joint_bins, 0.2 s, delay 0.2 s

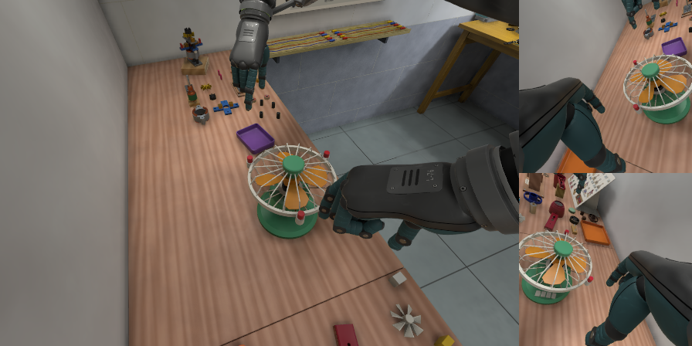R joints 14 52 -27 129 58 -69 -3, 415 -165 263, -1 1 -100, 62 78 0, 52, tips 15 1 124, 15 92 125, 6 44 74, -10 41 66. L joints 4 58 -17 134 59 -67 -1, 400 200 276, 1 0 -100, -68 74 -1, 52, tips 15 -1 124, 16 -92 125, 6 -44 74, -10 -40 66. Torso joints 483. Base. Camera 568 296 560, -21 -61 -76, -94 34 -1

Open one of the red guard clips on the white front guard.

132 108 114 112 104 129 139 65 128 133 128 128 121 128 128 128 128 128 128 128 136 88 95 124 68 98 165 65 128 123 128 128 135 128 128 128 128 128 128 128 128 128 128 128
